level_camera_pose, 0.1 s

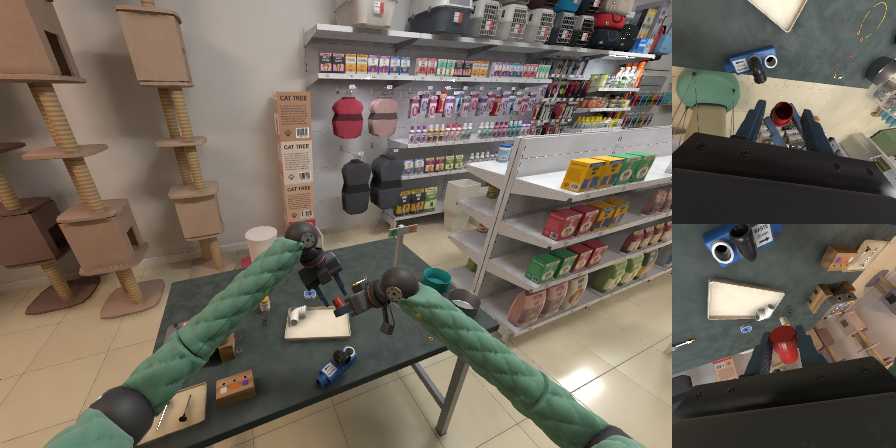R 20 551 556, -63 71 31, -66 -27 -70, 32. L -5 523 582, 41 91 -6, 85 -36 39, 50. Camera 800, 0 44 90, 100 0 0
R505638389437571531434473430032 L499631395541591494585464539050

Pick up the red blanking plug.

R506639388437571531434472431000 L495627398542591496582465546074
